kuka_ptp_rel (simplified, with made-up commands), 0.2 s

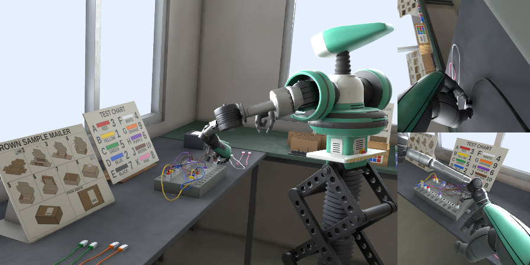R joints 62 31 -65 124 66 -62 46, 329 109 200, -36 35 -87, 69 72 1, 10, tips 15 29 124, 15 64 125, 7 43 74, -10 41 66, -21 39 60. L joints 66 53 -85 82 131 -42 -151, 549 159 15, 67 -35 -65, 57 80 15, 6, tips 15 -31 125, 15 -62 126, 7 -43 74, -10 -40 67, -21 -39 59. Torso joints 261. Base. Camera -1125 1715 635, 75 -63 -21, -64 -77 6

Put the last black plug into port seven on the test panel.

R: PTP_REL {A1 0.02, A2 -0.04, A3 0.01, A4 -0.12, A5 0.07, A6 0.01, A7 -0.07}
R: GRIP(9.5)
L: PTP_REL {A1 -0.11, A2 -0.20, A3 0.03, A4 -0.24, A5 0.02, A6 0.01, A7 -0.10}
